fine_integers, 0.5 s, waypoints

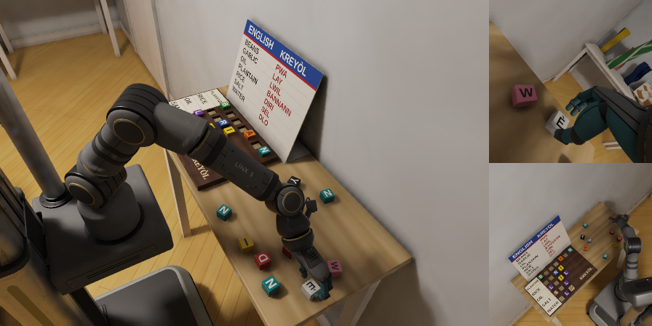R 403 -382 43, 0 0 -100, 12 -99 0, 36, tips 12 15 105, 18 64 105, 3 63 105. Base. Camera 102 -632 755, 34 64 -69, 88 -47 0
40270,-38245,4272,31351,1835,18,3634,1227,1474,10457,1767,6393,10525,305,6342,10518,0,0,0

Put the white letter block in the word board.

40268,-38110,2415,31355,1836,17,2608,1228,1974,10457,1767,5893,10525,305,5842,10518,-3,-5,-5
